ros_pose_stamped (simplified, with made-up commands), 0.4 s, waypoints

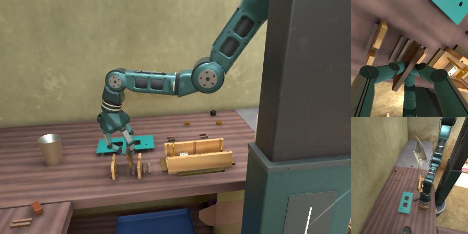R 183 421 83, 1 -33 -94, 2 -94 33, 4, tips 0 -17 152, 6 3 153, -7 4 152. Base. Camera -621 358 534, 91 -11 -39, -13 -99 -3
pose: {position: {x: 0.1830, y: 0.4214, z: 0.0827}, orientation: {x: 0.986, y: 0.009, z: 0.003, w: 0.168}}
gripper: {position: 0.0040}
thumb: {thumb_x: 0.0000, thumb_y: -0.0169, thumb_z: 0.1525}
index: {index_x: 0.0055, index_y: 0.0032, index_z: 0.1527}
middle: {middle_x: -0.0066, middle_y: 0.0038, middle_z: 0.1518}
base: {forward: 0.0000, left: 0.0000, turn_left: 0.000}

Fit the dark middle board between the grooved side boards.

pose: {position: {x: 0.1900, y: 0.3799, z: 0.1246}, orientation: {x: 0.998, y: 0.004, z: 0.032, w: 0.052}}
gripper: {position: 0.0001}
thumb: {thumb_x: 0.0000, thumb_y: -0.0081, thumb_z: 0.1488}
index: {index_x: -0.0063, index_y: -0.0036, index_z: 0.1450}
middle: {middle_x: 0.0034, middle_y: -0.0016, middle_z: 0.1456}
base: {forward: 0.0001, left: 0.0000, turn_left: 0.000}
